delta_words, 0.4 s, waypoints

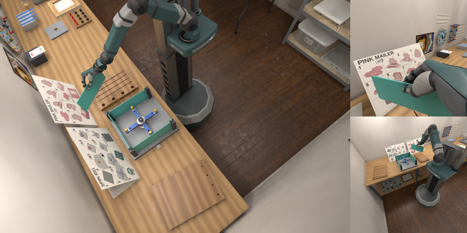R -629 1062 711, -24 70 -67, -94 0 34, 0, tips 15 41 124, 23 53 126, 5 53 125. Base. Camera 2100, -7 90 42, 100 8 0

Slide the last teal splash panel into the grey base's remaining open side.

R left 1 tipaway 0 open 1t502520492i498488495m500493497 B418492616
